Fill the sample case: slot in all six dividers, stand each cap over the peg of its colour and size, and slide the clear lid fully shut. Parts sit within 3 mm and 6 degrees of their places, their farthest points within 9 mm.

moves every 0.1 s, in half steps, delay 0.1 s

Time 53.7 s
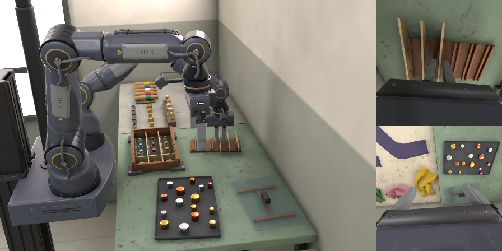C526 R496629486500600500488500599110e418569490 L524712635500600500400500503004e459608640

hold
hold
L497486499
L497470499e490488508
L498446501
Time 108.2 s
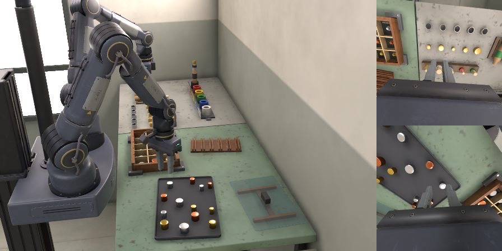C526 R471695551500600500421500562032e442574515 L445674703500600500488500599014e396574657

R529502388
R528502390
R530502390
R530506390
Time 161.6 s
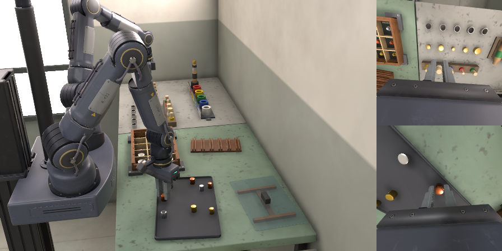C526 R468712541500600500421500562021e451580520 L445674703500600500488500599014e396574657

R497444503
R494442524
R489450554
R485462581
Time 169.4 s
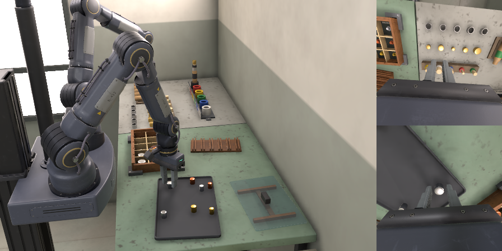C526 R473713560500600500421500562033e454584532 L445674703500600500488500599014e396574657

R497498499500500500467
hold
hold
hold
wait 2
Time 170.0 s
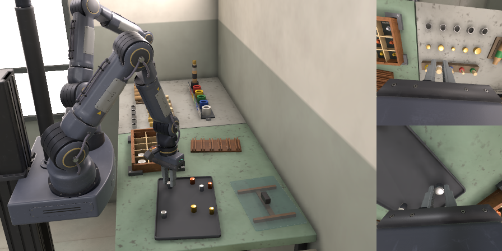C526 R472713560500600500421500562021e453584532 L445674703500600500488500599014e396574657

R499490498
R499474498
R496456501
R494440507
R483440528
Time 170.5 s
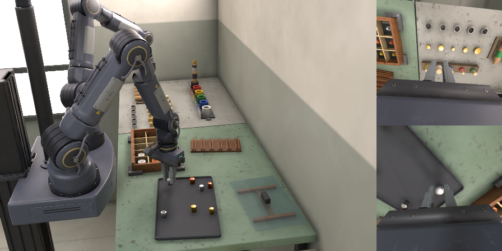C526 R472706561500600500421500562021e449579527 L445674703500600500488500599014e396574657

R468450560
R454466587
R450482597
R450492601
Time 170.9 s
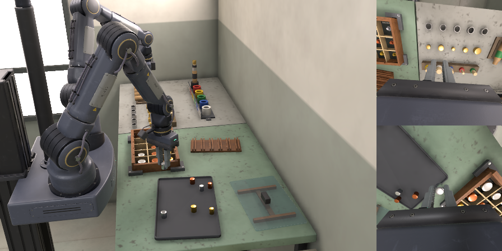C526 R465697575500600500421500562021e442576534 L445674703500600500488500599014e396574657

R448496602
R446496603
R448498602
R447498605
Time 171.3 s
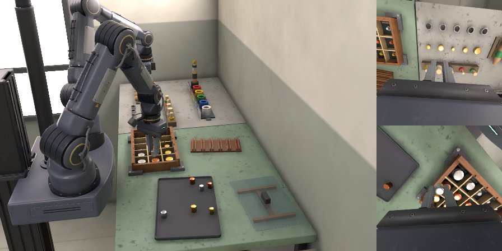C526 R455696596500600499421500562021e438579549 L445674703500600500488500599014e396574657

R448500602
R450504593
R457510581
R469516557
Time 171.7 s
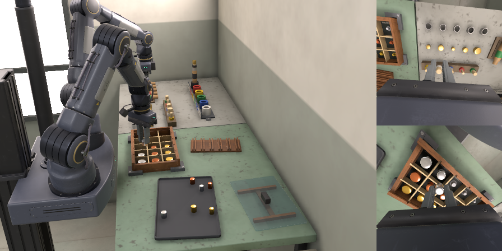C526 R446697615500600499421500562021e434584560 L445674703500600500488500599014e396574657

R479520534
R491516514
R497508503
hold
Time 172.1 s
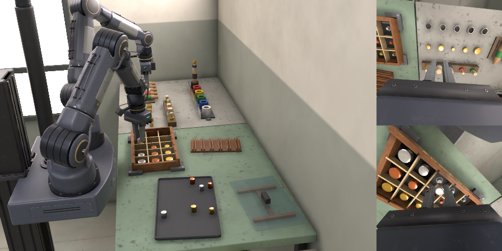C526 R441701624500600500421500562021e432588568 L445674703500600500488500599014e396574657

hold
hold
hold
R499514498
R499528498
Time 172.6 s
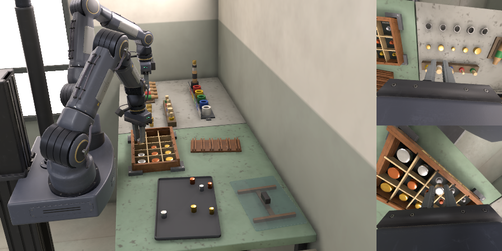C526 R441701624500600500421500562021e432589568 L445674703500600500488500599014e396574657

R499538498
R499538498
R499532498
R499522498
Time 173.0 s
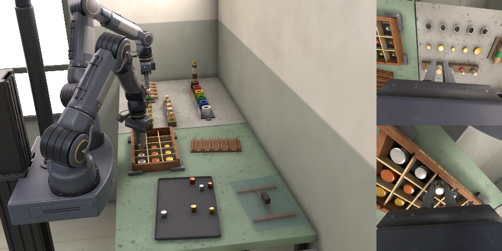C526 R442709624500600500421500562021e433593572 L445674703500600500488500599014e396574657

R499510498
hold
hold
R499500498500500500510
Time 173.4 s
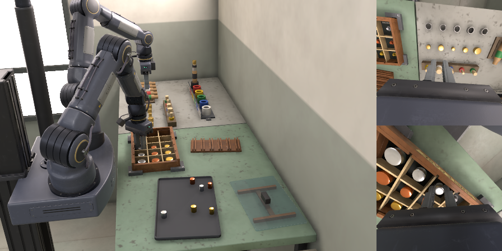C526 R441711624500600500421500562021e434594573 L445674703500600500488500599014e396574657

R499500498500500500505
hold
hold
hold
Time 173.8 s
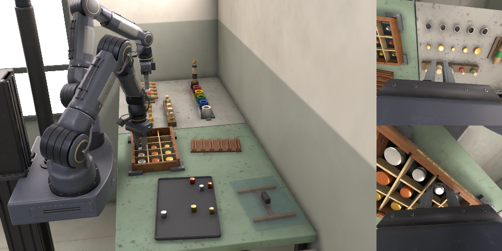C526 R442711624500600500421500562026e434594573 L445674703500600500488500599014e396574657

hold
R497492497
R497482497
R497466499
R499450498
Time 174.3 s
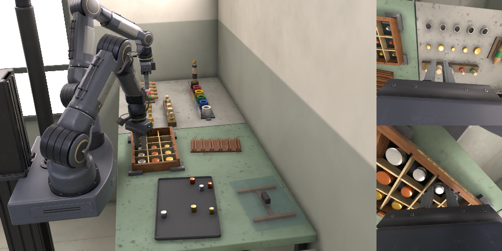C526 R441709624500600500421500562026e433592571 L445674703500600500488500599014e396574657

R500440496
R503440490
R512448471
R529464442
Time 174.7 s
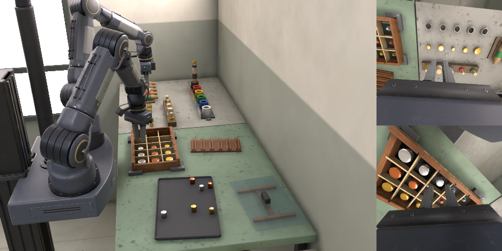C526 R442697623500600500421500562026e432585564 L445674703500600500488500599014e396574657

R542478415
R548490404
R550498399
R552502396
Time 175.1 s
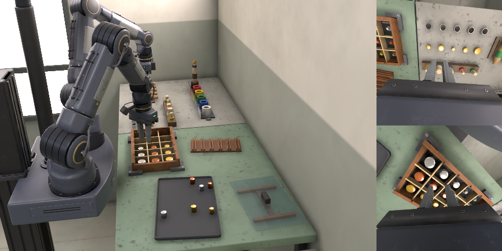C526 R450694608500600500421500562026e436580554 L445674703500600500488500599014e396574657

R550502399
R550502399
R550502399
R550502397
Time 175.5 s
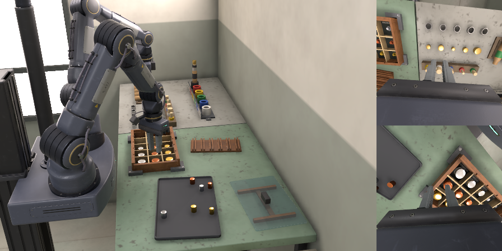C526 R462694585500600500421500562026e442576536 L445674703500600500488500599014e396574657

R552500396
R551500400
R550502399
R550502399
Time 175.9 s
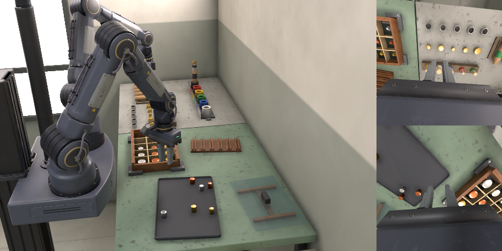C526 R473695564500600500421500562026e444575521 L445674703500600500488500599014e396574657

R550502397
R550504399
R550510399
R549518401
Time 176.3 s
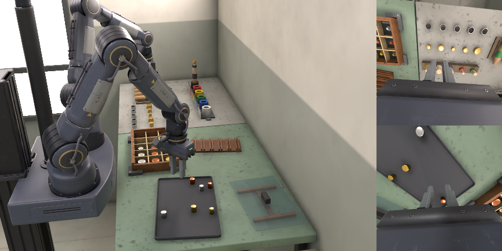C526 R484696542500600500421500562026e446577509 L445674703500600500488500599014e396574657

R543528412
R532540434
R522542457
R508536477
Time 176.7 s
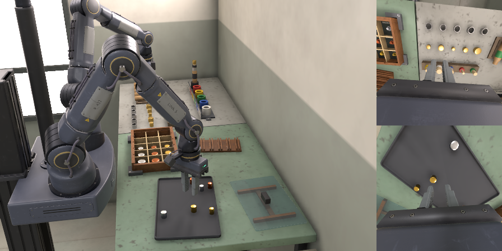C526 R492703526499600500421500562026e452582503 L445674703500600500488500599014e396574657

R502522493
R497510499
hold
hold
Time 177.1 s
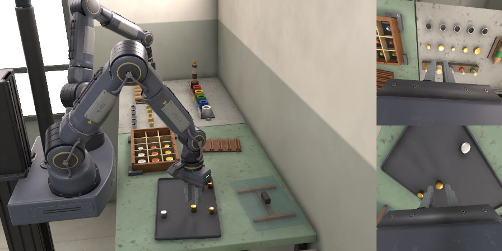C526 R493707525500600500421500562026e454583504 L445674703500600500488500599014e396574657

hold
R499510498
R499524498
R499530498
R497524499
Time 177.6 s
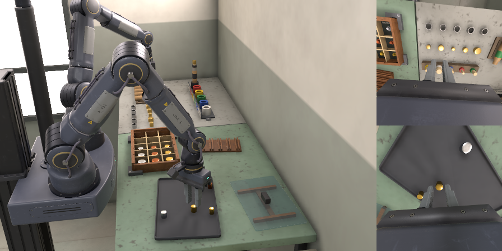C526 R493709525500600500421500562026e456585504 L445674703500600500488500599014e396574657

R497514499
R497504499
hold
hold
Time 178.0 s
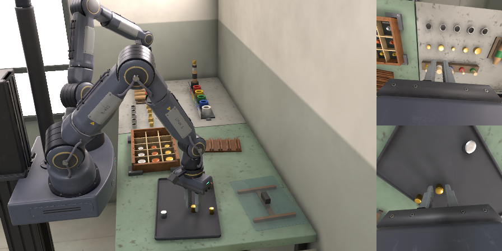C526 R493713525500600500421500562026e458587505 L445674703500600500488500599014e396574657

R497498499502500499474
hold
hold
hold
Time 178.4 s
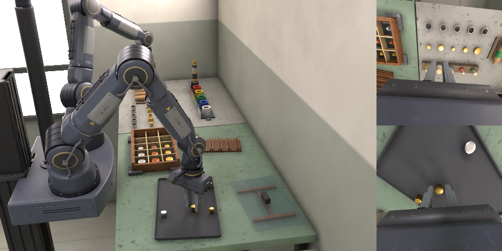C526 R493713525500600501421500562019e458587505 L445674703500600500488500599014e396574657

hold
hold
R499490498
R499474498
R499456503
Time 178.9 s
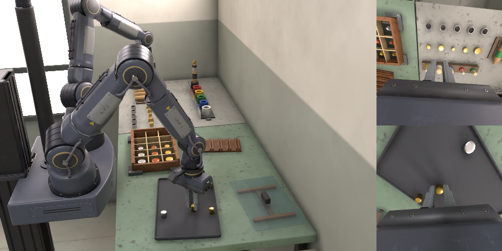C526 R493712524500600501421500562018e457586505 L445674703500600500488500599014e396574657

R495442510
R491440532
R482450565
R476468593
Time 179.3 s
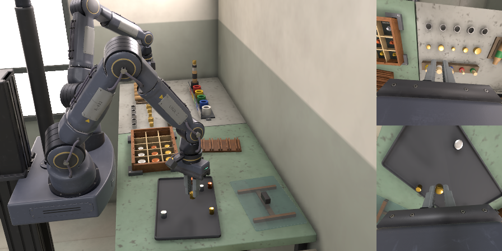C526 R491699531500600501421500562018e449580505 L445673703500600500488500599014e396574657

R474480609
R474490613
R472496614500500500500
R473498612
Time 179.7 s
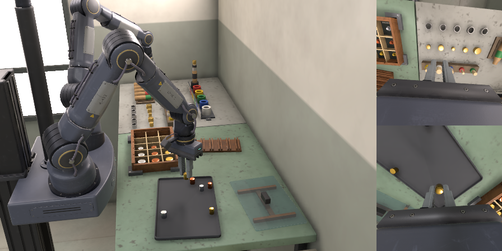C526 R486697555500600500421500562018e450579518 L445674703500600500488500599014e396574657

R471498612
R472498610
R473498612
R474498609
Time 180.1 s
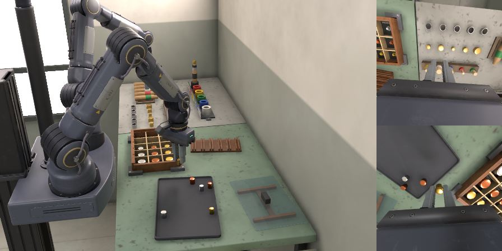C526 R481697576500600500421500562018e450580530 L445674703500600500488500599014e396574657

R472500610
R472500610
R474498609
R473496612
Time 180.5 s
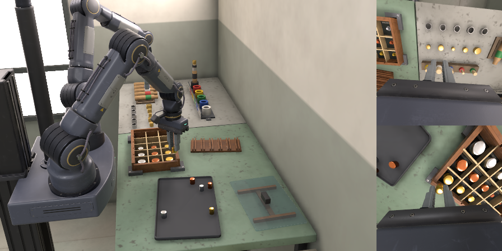C526 R475697602500600500421500562018e448586550 L445674703500600500488500599014e396574657

R472498610
R472500610
R472500610
R476504602
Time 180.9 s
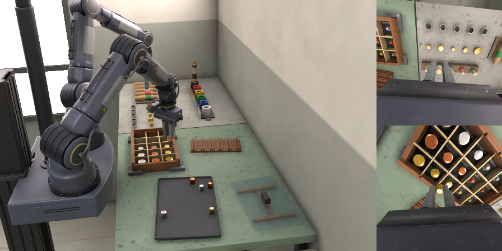C526 R470697626500600500421500562018e445595565 L445674703500600500488500599014e396574657

R480510585
R482516563
R488520535
R494516513
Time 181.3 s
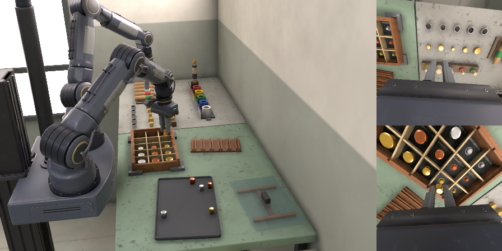C526 R467700640500600500421500562018e443604575 L445674703500600500488500599014e396574657

R499508503
hold
hold
hold
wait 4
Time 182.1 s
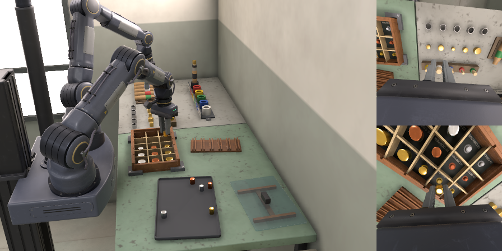C526 R467701640500600500421500562018e443605575 L445674703500600500488500599014e396574657

R499512498
R499528498
R499538498
R499538498
R497532497
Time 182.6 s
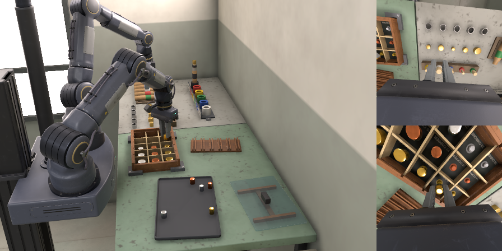C526 R467707640500600500421500562018e444608577 L445674703500600500488500599014e396574657

R497522499
hold
R499502498
hold
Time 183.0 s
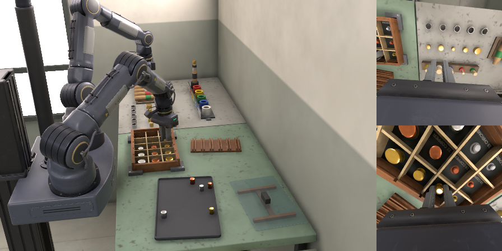C526 R467711640500600500421500562018e444610578 L445674703500600500488500599014e396573657

hold
R499498498
hold
hold
hold
R499498498500500500510
R499498498500500500506
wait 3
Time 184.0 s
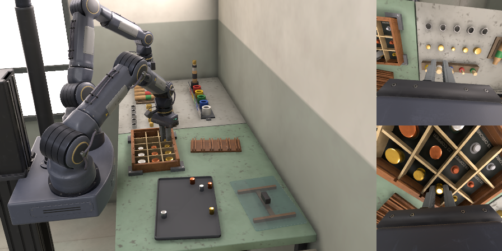C526 R467711640500600500421500562025e444610578 L445674703500600500488500599014e396574657

hold
R497494497
R497480497
R497460499
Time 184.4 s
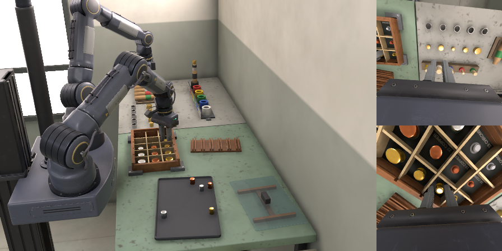C526 R467711640500600500421500562024e444610578 L445674703500600500488500599014e396574657

R499438498
R501430491
R506438476
R513456452
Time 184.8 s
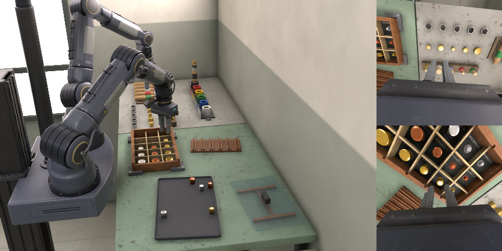C526 R467698639500600500421500562024e443602573 L445674703500600500488500599014e396574657

R526472423
R531488404
R536496394
R536500394
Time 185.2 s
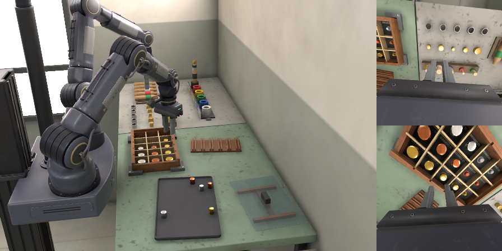C526 R473694624500600500421500562024e446594564 L445674703500600500488500599014e396574657

R537502391
R536502394
R535502392
R536504389
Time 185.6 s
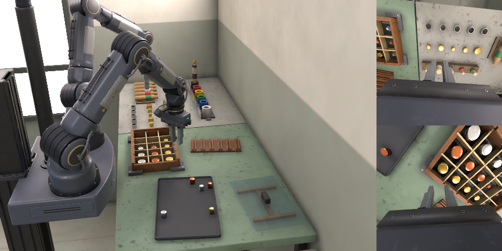C526 R481695599500600500421500562024e450586546 L445674703500600500488500599014e396574657

R534504394
R534508396
R533518399
R530528407
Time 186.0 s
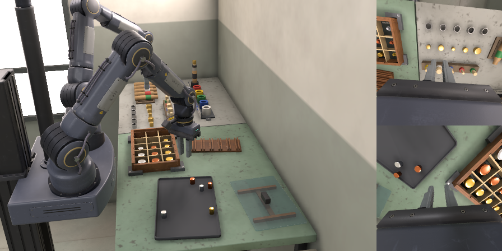C526 R489697577500600500421500562024e454584533 L445674703500600500488500599014e396574657

R524538424
R516542448
R507538474
R501524491
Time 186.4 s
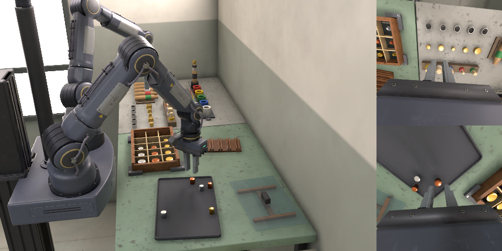C526 R493705566500600500421500562024e458587528 L445674703500600500488500599014e396574657

R499512496
hold
hold
hold
R499510498500500500506
